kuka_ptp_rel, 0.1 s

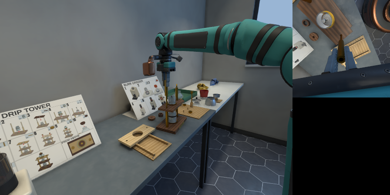R joints 28 1 83 0 96 -90, 586 -281 293, 0 0 -100, -88 47 0, 16. Camera 263 397 443, 54 -79 -29, -83 -55 -6

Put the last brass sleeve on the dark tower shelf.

PTP_REL {A1 0.00, A2 -0.18, A3 1.70, A4 0.00, A5 -1.53, A6 0.00}
GRIP(7.8)
